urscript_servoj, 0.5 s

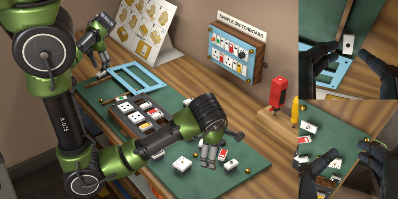R joints 22 -3 120 32 -91 134, 458 -311 165, 0 1 -100, -84 -53 0, 33, tips 0 -26 145, 12 24 147, -12 24 146. L joints 25 15 84 -40 -92 -102, 494 490 81, 0 1 -100, -29 96 1, 33, tips 0 26 145, 12 -25 147, -12 -24 147. Torso joints 739. Base. Camera -122 -948 1006, 41 69 -59, 84 -55 -6
servoj([0.3878, -0.0471, 2.0959, 0.5566, -1.5916, 2.3354]) # right
rq_move(188) # right
set_thumb([0.000, -0.026, 0.145]) # right
set_index([0.012, 0.024, 0.147]) # right
set_middle([-0.012, 0.024, 0.146]) # right
servoj([0.4337, 0.2580, 1.4724, -0.6945, -1.6009, -1.7762]) # left
rq_move(188) # left
set_thumb([0.000, 0.026, 0.145]) # left
set_index([0.012, -0.025, 0.147]) # left
set_middle([-0.012, -0.024, 0.147]) # left
set_torso([0.739])
set_base([0.000, 0.000, 0.0000])

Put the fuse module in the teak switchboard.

servoj([0.3859, -0.0454, 2.0932, 0.5557, -1.5898, 2.3360]) # right
set_index([0.012, 0.025, 0.146]) # right
servoj([0.4368, 0.2633, 1.4156, -0.6861, -1.5637, -1.7482]) # left
rq_move(187) # left
set_thumb([0.000, 0.026, 0.146]) # left
set_middle([-0.012, -0.025, 0.147]) # left
set_base([0.000, 0.000, 0.0001])
